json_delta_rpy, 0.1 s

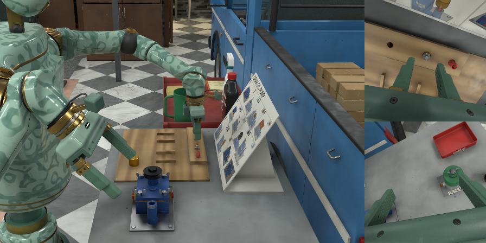R 352 -431 345, 68 -2 -73, -15 -98 -12, 110. L 546 295 76, 6 2 -100, 7 -100 -2, 37. Base. Camera 438 -1152 763, 3 91 -40, 100 -3 1

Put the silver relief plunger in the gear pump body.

{"left": {"position": {"x": -0.6, "y": -0.1, "z": -1.1}, "rotation": {"roll": -0.1, "pitch": 0.2, "yaw": 0.5}}}
